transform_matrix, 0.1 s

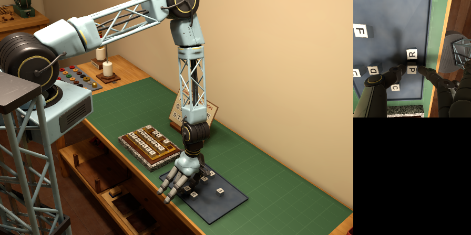R 423 -360 38, -4 2 -100, -89 45 4, 29, tips 0 -27 176, 30 125 157, 0 25 178, -30 116 165. Camera -579 -743 1094, 76 34 -56, 44 -90 5
matrix: -0.454 -0.890 -0.037 0.423 -0.891 0.453 0.023 -0.360 -0.003 0.044 -0.999 0.038; gripper: 0.029; thumb: 0.000 -0.027 0.176; index: 0.030 0.125 0.157; middle: 0.000 0.025 0.178; ring: -0.030 0.116 0.165

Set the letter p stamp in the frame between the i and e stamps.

matrix: -0.453 -0.891 -0.037 0.423 -0.892 0.452 0.022 -0.360 -0.002 0.043 -0.999 0.036; ring: -0.030 0.121 0.160
